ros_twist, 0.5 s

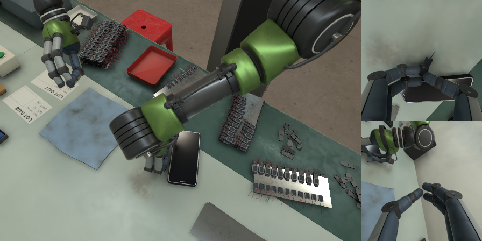R 452 -225 196, 62 76 -21, 46 -13 88, 0, tips 0 -6 144, 12 10 146, -12 10 147. L 409 4 7, -1 14 -99, -97 -23 -2, 3, tips 0 11 129, 12 -12 131, -12 -6 130. Camera 637 151 621, -49 -25 -84, -56 82 9

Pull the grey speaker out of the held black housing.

right_twist: {linear: {x: 0.000, y: 0.000, z: 0.000}, angular: {x: 0.00, y: 0.00, z: 0.00}}
right_gripper: {position: 0.000}
right_thumb: {thumb_x: 0.000, thumb_y: 0.000, thumb_z: 0.000}
right_index: {index_x: 0.000, index_y: 0.000, index_z: 0.000}
right_middle: {middle_x: 0.000, middle_y: 0.000, middle_z: 0.000}
left_twist: {linear: {x: 0.000, y: 0.000, z: 0.037}, angular: {x: 0.00, y: 0.00, z: 0.00}}
left_gripper: {position: 0.001}
left_thumb: {thumb_x: 0.000, thumb_y: 0.003, thumb_z: 0.002}
left_index: {index_x: 0.000, index_y: 0.000, index_z: 0.000}
left_middle: {middle_x: 0.000, middle_y: -0.002, middle_z: 0.000}
